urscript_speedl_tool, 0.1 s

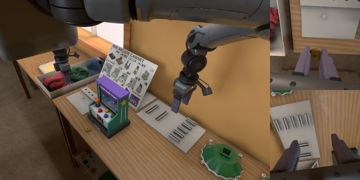R 217 467 528, 0 100 0, -72 0 -70, 68. L -364 569 819, 1 100 0, 59 0 -81, 22. Base. Camera 728, 3 60 80, 100 -6 0

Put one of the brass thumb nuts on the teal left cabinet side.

speedl(in_tool([0.000, 0.000, 0.000, 0.00, 0.00, 0.00]), a=5) # right
rq_move(71) # right
speedl(in_tool([0.110, 0.196, -0.134, 0.06, -0.04, -0.50]), a=5) # left
rq_move(254) # left
set_base([0.000, 0.000, 0.00])
